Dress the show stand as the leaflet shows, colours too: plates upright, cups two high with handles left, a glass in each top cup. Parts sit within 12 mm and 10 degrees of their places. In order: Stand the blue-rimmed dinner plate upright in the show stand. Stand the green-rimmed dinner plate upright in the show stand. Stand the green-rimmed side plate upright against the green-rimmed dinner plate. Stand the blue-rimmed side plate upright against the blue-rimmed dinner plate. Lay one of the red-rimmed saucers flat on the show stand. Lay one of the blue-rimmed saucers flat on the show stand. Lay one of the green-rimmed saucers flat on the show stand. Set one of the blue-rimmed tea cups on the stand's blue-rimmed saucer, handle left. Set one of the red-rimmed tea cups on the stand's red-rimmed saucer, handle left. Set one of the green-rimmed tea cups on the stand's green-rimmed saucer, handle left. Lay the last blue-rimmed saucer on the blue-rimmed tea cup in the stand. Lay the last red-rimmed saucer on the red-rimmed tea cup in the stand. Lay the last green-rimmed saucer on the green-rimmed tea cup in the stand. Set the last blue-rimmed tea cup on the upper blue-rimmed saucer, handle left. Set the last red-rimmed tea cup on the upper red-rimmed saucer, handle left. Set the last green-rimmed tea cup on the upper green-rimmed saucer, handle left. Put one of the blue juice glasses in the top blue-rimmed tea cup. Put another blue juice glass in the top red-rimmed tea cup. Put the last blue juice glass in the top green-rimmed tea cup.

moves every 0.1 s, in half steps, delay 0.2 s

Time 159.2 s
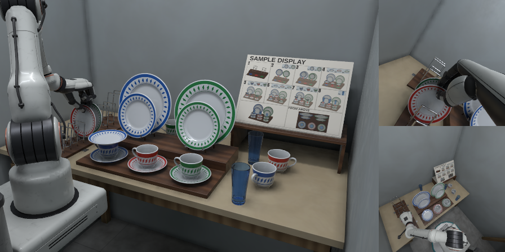C521 R381614603516592535538462584000t521558676i533576677m510576677r486557590l470556581e393502476

R500496498r500501496l500501497
Rr500501496l500501497
R500496498
Rr500501496l500501497
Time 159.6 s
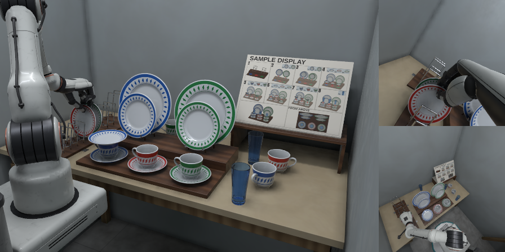C521 R381614603516592535538462584000t521558675i534576677m507576677r486557586l470557577e393502476

hold
hold
R502494498r499502499l500501499
R502490498498502502500
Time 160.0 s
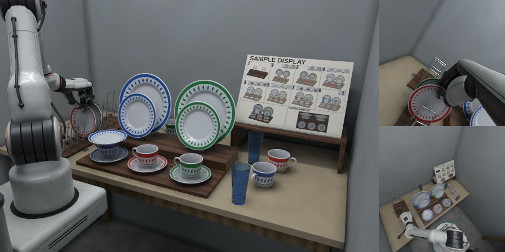C521 R381614603516592535538462584000t521558675i534576677m507576677r486558581l469559573e393502476

R504480500492502503500
R506470505485500507500t504534484i495482492r500502499
R507458509481500510500
R507448509479500510500
